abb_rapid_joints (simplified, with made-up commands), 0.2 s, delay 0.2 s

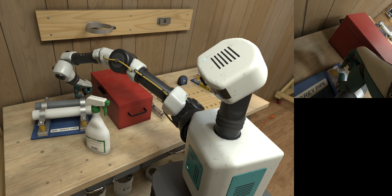R joints -49 131 42 -63 87 -66, 416 -651 70, 0 -1 -100, -80 -60 1, 10, tips 16 26 106, 19 60 108, 7 44 67, -10 41 61, -21 41 54. Torso joints 269. Base. Camera 352 314 666, -25 -81 -53, -97 25 8
MoveAbsJ [-49.0,131.1,42.3,-62.7,87.3,-66.3], v10, fine, tool0;
g_MoveTo 10.3;
Set_thumb [16.4,26.2,106.4];
Set_index [19.0,59.5,107.7];
Set_middle [6.8,43.6,67.5];
Set_ring [-10.0,41.2,60.5];
Set_little [-21.2,40.6,54.4];
Set_torso [269.4];
Set_base [0.0,0.0,0.0];

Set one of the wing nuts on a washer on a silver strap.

MoveAbsJ [-48.5,131.2,42.3,-62.9,87.7,-66.4], v20, fine, tool0;
g_MoveTo 11.4;
Set_thumb [17.5,27.8,106.4];
Set_index [18.0,65.3,107.7];
Set_middle [5.8,43.5,73.2];
Set_ring [-10.0,41.1,64.1];
Set_little [-21.5,40.5,57.9];
Set_base [0.1,0.0,0.0];
